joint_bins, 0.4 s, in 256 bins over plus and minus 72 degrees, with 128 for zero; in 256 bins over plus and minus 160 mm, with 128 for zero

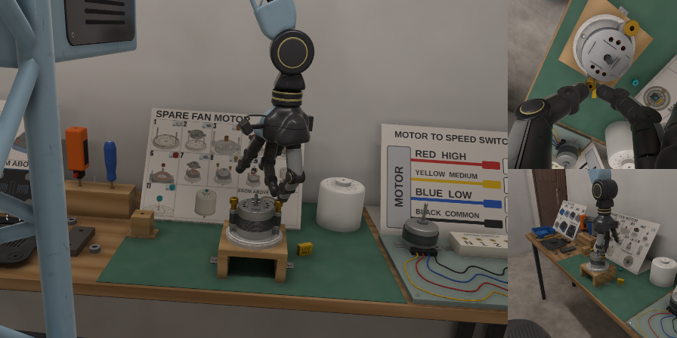R joints 4 62 -29 111 -112 -27 62, 569 -278 961, -1 0 -100, 84 55 -1, 8, tips 0 -16 175, 30 122 159, 0 15 178, -30 123 159. Torso joints 794. Base. Camera -286 -278 1285, 95 6 -32, 9 -99 6

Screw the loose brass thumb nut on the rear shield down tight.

137 124 140 128 112 136 68 15 128 128 128 128 128 128 128 128 128 128 128 128 127 128 128 128
